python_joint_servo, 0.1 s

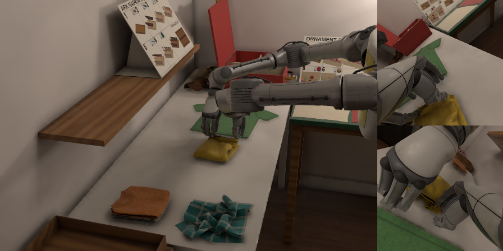R joints 53 50 -56 80 102 -60 -57, 675 -235 39, 0 1 -100, 11 99 1, 32, tips 15 27 134, 25 75 136, 6 75 136, -11 75 132. L joints 83 9 -95 75 100 -33 -23, 568 -225 38, 0 1 -100, 11 99 1, 33, tips 15 -26 134, 25 -75 135, 7 -75 135, -11 -75 132. Torso joints 734. Base. Camera 264 1345 888, 28 -85 -45, -95 -30 -4
right.servo_j([0.918, 0.872, -0.986, 1.404, 1.783, -1.054, -0.988])
right.gripper.move(0.032)
right.move_thumb(0.015, 0.027, 0.134)
right.move_index(0.025, 0.075, 0.136)
right.move_middle(0.006, 0.075, 0.136)
right.move_ring(-0.011, 0.075, 0.132)
left.servo_j([1.448, 0.156, -1.652, 1.310, 1.748, -0.569, -0.395])
left.gripper.move(0.033)
left.move_thumb(0.015, -0.026, 0.134)
left.move_index(0.025, -0.075, 0.135)
left.move_middle(0.007, -0.075, 0.135)
left.move_ring(-0.011, -0.075, 0.132)
torso.move(0.734)
base.move(0.000, 0.000, 0.000)

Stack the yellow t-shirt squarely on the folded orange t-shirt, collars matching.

right.servo_j([0.920, 0.874, -0.987, 1.402, 1.781, -1.060, -0.987])
right.gripper.move(0.033)
right.move_thumb(0.015, 0.026, 0.134)
right.move_ring(-0.011, 0.076, 0.132)
left.servo_j([1.444, 0.151, -1.648, 1.304, 1.749, -0.567, -0.395])
left.move_thumb(0.014, -0.026, 0.134)
left.move_index(0.024, -0.076, 0.135)
